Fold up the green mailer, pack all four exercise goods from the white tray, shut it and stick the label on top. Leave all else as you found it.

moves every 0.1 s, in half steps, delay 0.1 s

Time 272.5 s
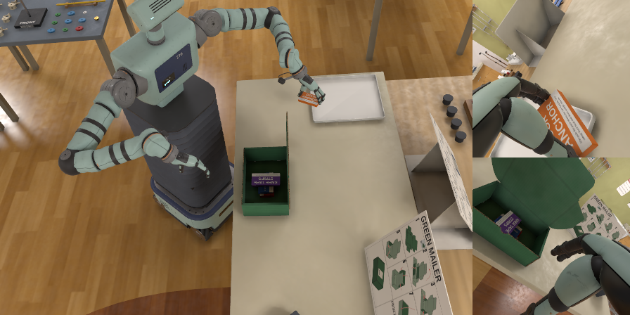C553 R427824475507600498597493477081t513490603i518589604m503590605e329794474 L537851576502600500415502553081t512511603i517418606m503417605e504810662

L434490497499538501500
L432492496500538503500
L431492492501538501500
L431492486500538500500
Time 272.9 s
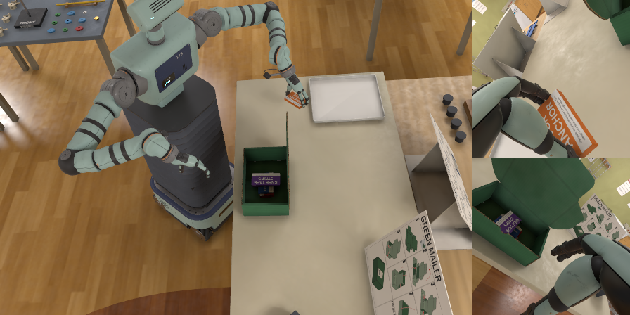C553 R427824476507600498597493477081t513490603i518589604m503590605e329794474 L522849575501600499434502575081t512511603i517418606m503417605e502808667

L430492479499538501500
L431492467500538503500t501474504
L430494455500536503500
L431494443500536500500
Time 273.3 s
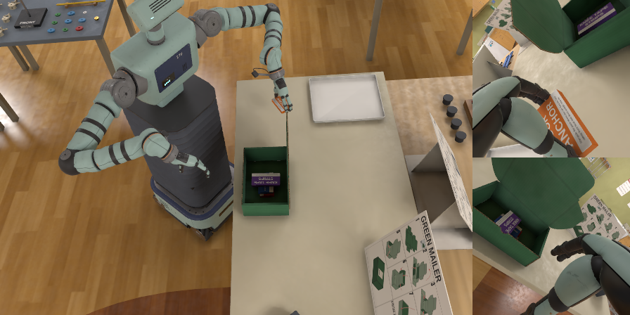C553 R427824476507600498597493477081t513490603i518589604m503590605e329794474 L507848569501600499458501591081t512511603i517418606m503417605e503808666

L432494432500538500500
L434496422499536501500
L443496412499532501500
L453496405500526500500
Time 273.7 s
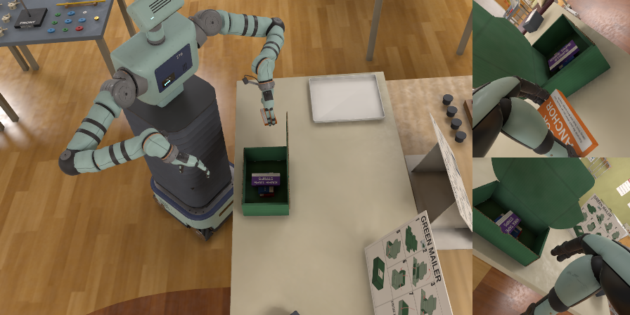C553 R427824475507600498597493477081t513490603i518589604m503590605e329794474 L493848553501600499484501599081t513511603i517418606m503417605e507815650

L468496400499520501500
L478496397499516501500
L488496396497510500500
L495498395497506500500
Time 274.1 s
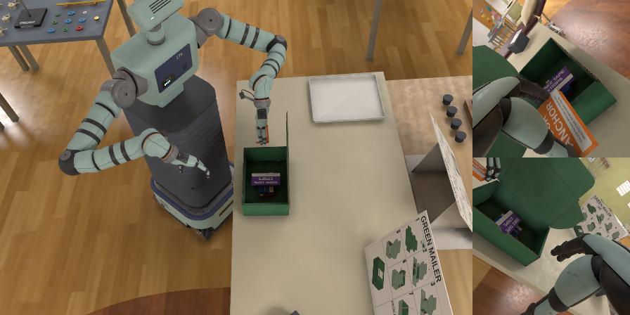C553 R427824475507600498597493477081t513490603i518589604m503590605e329794474 L487848530500600500499500600081t513511603i517418606m503417605e508819626

L498498395497506500500
L499500397497504500500t500475504
L502516402497504500500
L507534414
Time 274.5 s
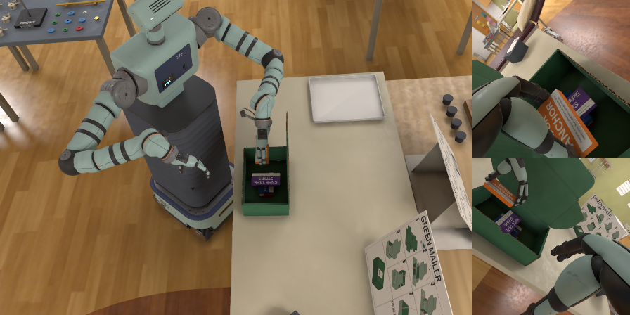C553 R427824475507600498597493477081t513490603i518589604m503590605e329794474 L486849506499600499504501600081t513511603i517418606m503417605e503818603

L509554438
L511568461
L508560482
L504546496
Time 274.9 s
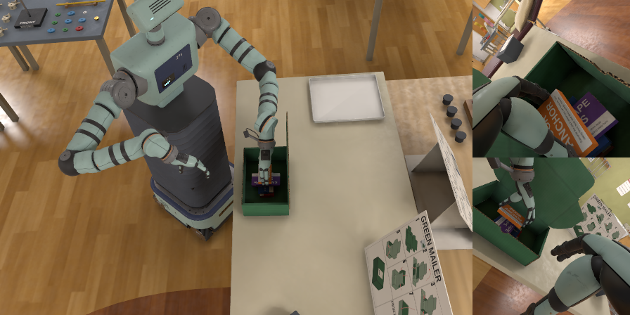C553 R427824475507600498597493477081t513490603i518589604m503590605e329794474 L488862493499600499505501600081t513511603i517418606m503417605e494820590

L503524503499500499500
hold
hold
L503500503
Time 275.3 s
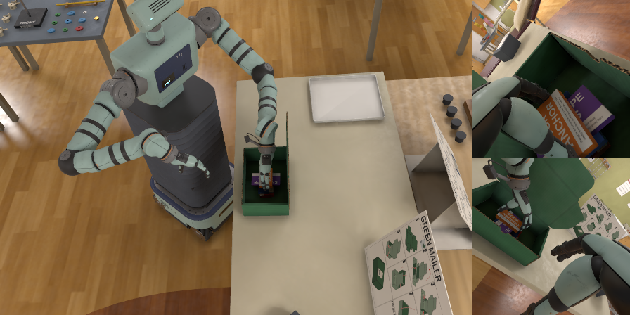C553 R427824475507600498597493477081t513490603i518589604m503590605e329794474 L488867493500600499505501600081t513511603i517418606m503417605e492822590

Lt499482504i500512501m500509500
Lt500494502i500504501m500503501
L500498503t500501500i500499500m500499500
L500496503i500498500m500498500
L501490504t500502499i500498500m500498500
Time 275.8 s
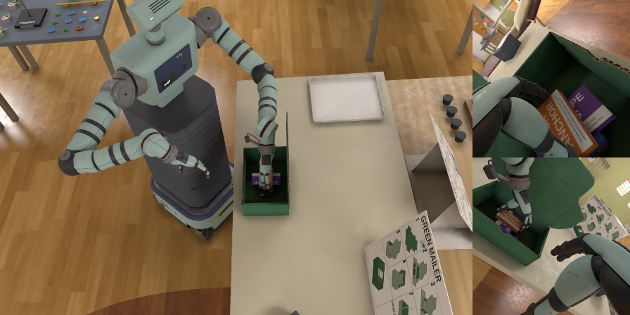C553 R427824475507600499597493477081t513490603i518589604m503590605e329794474 L488867493500600499505501600081t513513602i517417605m503417605e492822590

L500468506t500502499i500498500m500498500
L497444508t500506496i500494498m500493499
L492426518t500504497i500492496m500490497
L487420530499502501500t500501498
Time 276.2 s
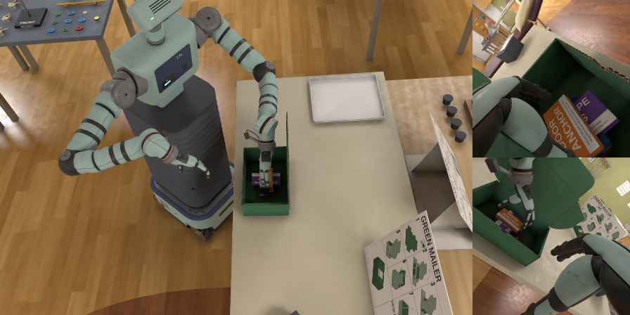C553 R427824475507600499597493477081t513490603i518589604m503590605e329794474 L488860493500600498505502600081t513515601i517413605m503414605e494820590

L486430550491510502500t502498501
L485446567484518506500t499498501i500495497
L487466573481522509500
L490482570481524509500t501500500
